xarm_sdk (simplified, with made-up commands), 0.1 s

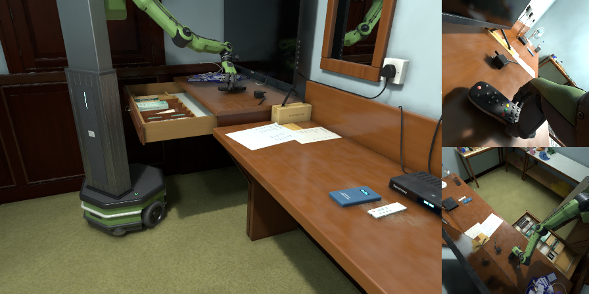R 362 -559 840, -14 9 -99, -62 -79 2, 37, tips 15 19 124, 24 72 126, 6 72 125, -10 42 57. Base. Camera -1192 -1402 1226, 80 46 -39, 50 -87 0
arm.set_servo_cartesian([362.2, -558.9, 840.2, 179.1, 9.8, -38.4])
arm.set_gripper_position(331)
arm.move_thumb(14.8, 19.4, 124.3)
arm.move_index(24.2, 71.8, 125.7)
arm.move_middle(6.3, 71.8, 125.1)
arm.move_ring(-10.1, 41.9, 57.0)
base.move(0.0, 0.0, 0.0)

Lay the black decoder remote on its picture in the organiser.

arm.set_servo_cartesian([362.8, -558.4, 870.2, 178.3, 13.3, -38.5])
arm.set_gripper_position(202)
arm.move_thumb(18.7, 55.2, 112.2)
arm.move_index(21.7, 51.1, 119.7)
arm.move_middle(5.1, 54.0, 118.2)
arm.move_ring(-10.0, 41.9, 56.8)
base.move(-0.1, 0.0, 0.0)
